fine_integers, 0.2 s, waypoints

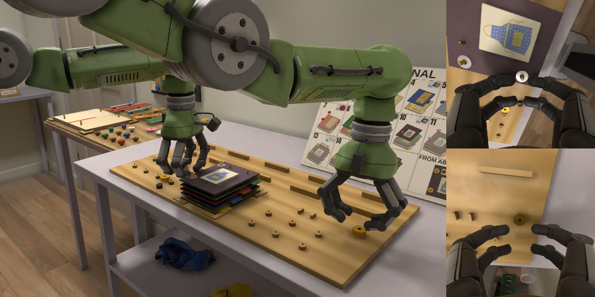R 458 -283 844, -9 -1 -100, 13 -99 0, 32, tips 18 -24 131, 18 24 131, -18 24 130, -18 -23 131. L 368 75 861, 0 0 -100, -96 -27 0, 18, tips 18 18 130, 18 -16 130, -18 -12 129, -18 13 129. Base. Camera -100 -529 1183, 66 68 -33, 71 -70 -2
45811,-28289,84419,31284,2094,-1442,3170,1824,-2369,13069,1842,2401,13096,-1842,2370,13041,-1842,-2341,13051,36803,7495,86149,24983,-19031,29,1763,1839,1761,13026,1843,-1602,12998,-1842,-1243,12914,-1842,1266,12905,0,0,0

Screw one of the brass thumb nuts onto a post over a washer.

45814,-28267,84425,31286,2094,-1439,3207,1826,-2362,13070,1842,2441,13118,-1842,2331,13048,-1842,-2303,13056,37159,9654,86503,23937,-20480,-211,3224,1839,2452,13025,1842,-2392,13041,-1842,-2343,13014,-1842,2366,13005,-2,-1,1
